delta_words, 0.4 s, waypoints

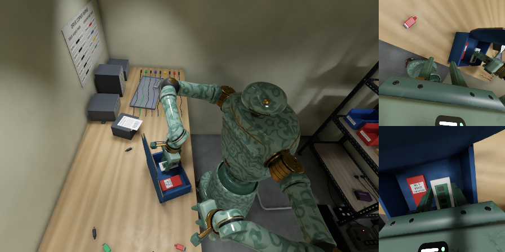R -30 803 493, -21 97 -9, -40 0 92, 45. L 105 726 242, -33 86 40, -35 -50 79, 40. Base. Camera 1714, 8 73 68, 99 -10 0

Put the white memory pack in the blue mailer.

R right 2 down 43 away 1 tipaway 0 close 10 L right 0 tipaway 0 B500500500
